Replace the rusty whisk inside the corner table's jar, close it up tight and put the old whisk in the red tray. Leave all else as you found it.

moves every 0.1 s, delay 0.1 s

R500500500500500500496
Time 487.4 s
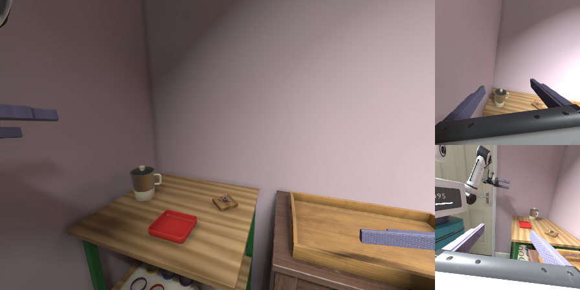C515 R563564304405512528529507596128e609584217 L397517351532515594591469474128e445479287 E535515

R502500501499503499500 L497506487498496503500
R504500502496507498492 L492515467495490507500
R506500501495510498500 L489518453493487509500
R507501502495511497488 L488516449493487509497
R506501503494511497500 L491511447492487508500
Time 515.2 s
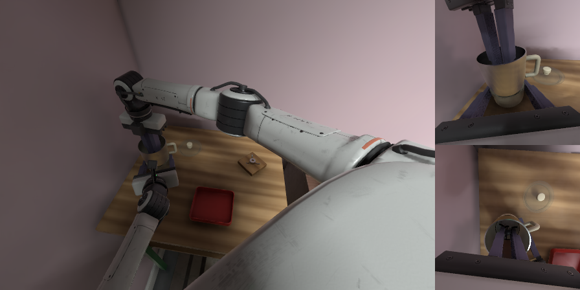C546 R443626357500600500599500485017e510555323 L442637359475540588596500528085e444606226 E465546

R500500500500447500500
R500500500500448500500
R500500500500448500500
R500500500500447500500
R500500500500447500500
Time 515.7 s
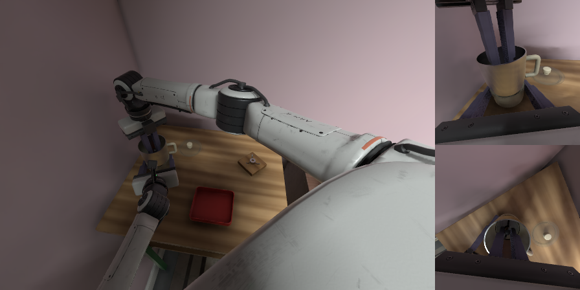C546 R443626357500600500566500575017e510553323 L442636359475540588596500528085e444606226 E465546

R500500500500447500500
R500500500500447500500
R501500500500447500500
R501500500500447501500
R500500500500447500500
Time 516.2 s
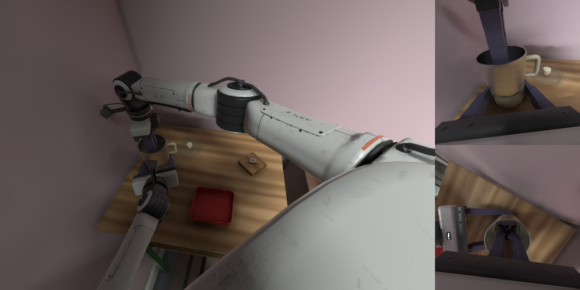C546 R443626357500600500472500596017e509552323 L442636359475540588596500528085e444606226 E465546

R500500500500447500500
R500500500500447500500
R500500500500447500500
R500500500500459500523
R500500500500481500500
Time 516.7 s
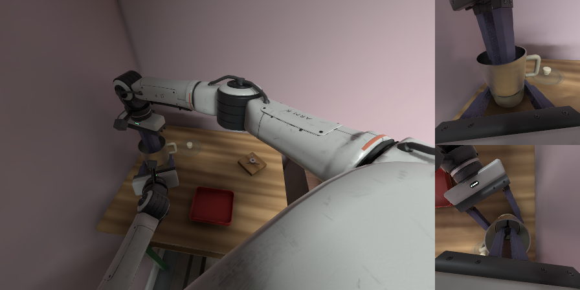C546 R443625357500600500404500528017e510551324 L442636359475540588596500528085e444606226 E465546

hold
hold
hold
R500500501500500500500
R500500501500512500500
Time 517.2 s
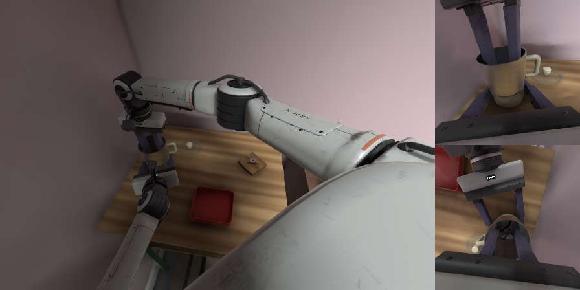C546 R443625357500600500401500511040e510551324 L442637359475540588596500528085e444606226 E465546

R500500500500534500500
R500501500500550500500
R500501500500554500500
R500500500500555500500
R500500500500555500500
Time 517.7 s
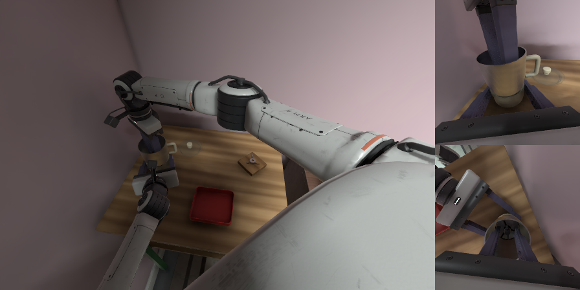C546 R443625357500600500435500576040e510552324 L442636359475540588596500528085e444606226 E465546

R500501501500555500500
R500501501500554500500e500504499
R500500500500554500500
R500500500500555500500
R500500500500555500500
